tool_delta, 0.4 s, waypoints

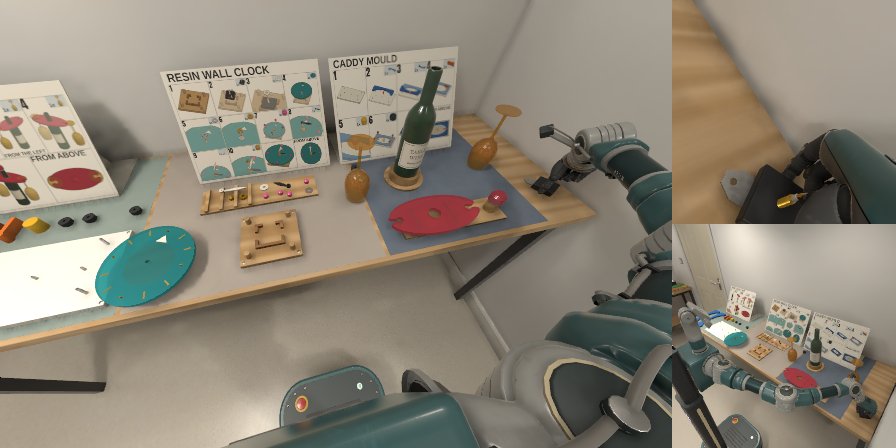R 644 475 508, 1 100 -1, 77 0 64, 34, tips 15 12 124, 15 78 125, 6 44 67, -10 40 59, -21 39 54. Base. Head -14 53. Camera 492, 0 80 60, 100 0 0

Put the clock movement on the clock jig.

R504485441500500500485t501516498i501485497m500501497r500501498l500501498 B500500500 E501500
